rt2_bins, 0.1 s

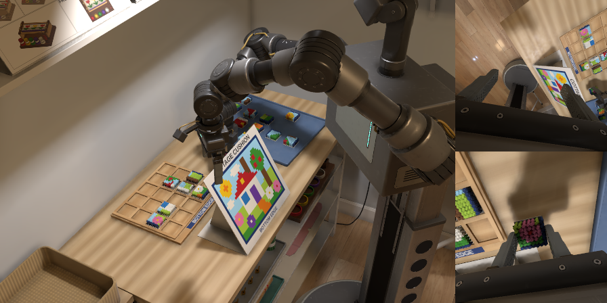R 370 -488 77, 0 1 -100, -75 -66 0, 49. L 536 -20 435, 0 0 -100, 0 -100 0, 110. Base. Camera 786 1043 1330, -21 -76 -61, -96 29 -3

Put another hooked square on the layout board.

0 144 139 126 127 128 130 165 128 128 128 128 128 128 0 128 128 128
